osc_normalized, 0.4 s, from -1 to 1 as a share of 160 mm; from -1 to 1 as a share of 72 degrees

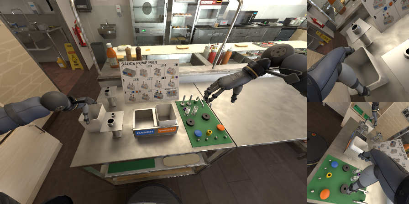R 486 -285 234, 0 0 -100, -5 100 0, 96, tips 15 -12 123, 21 106 124, 4 106 125, -13 107 122, -28 104 102. L 479 373 109, 0 0 -100, -99 -16 0, 96, tips 16 19 119, 21 -114 119, 4 -112 122, -13 -112 119, -28 -105 102. Base. Camera 131 4 561, 71 4 -70, 6 -100 0

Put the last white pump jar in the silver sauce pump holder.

[0.000, 0.000, 0.000, 0.000, 0.000, 0.000, -1.00, 0.000, 0.000, 0.000, 0.000, 0.000, 0.000, 0.000, 0.000, 0.000, 0.000, 0.000, 0.000, 0.000, 0.000, 0.000, -0.001, 0.001, 0.098, 0.000, 0.000, 0.000, -1.00, -0.008, 0.006, -0.005, 0.000, 0.000, 0.000, 0.000, 0.000, 0.000, 0.000, 0.000, 0.000, 0.000, 0.000, 0.000, 0.000, 0.000, 0.000]
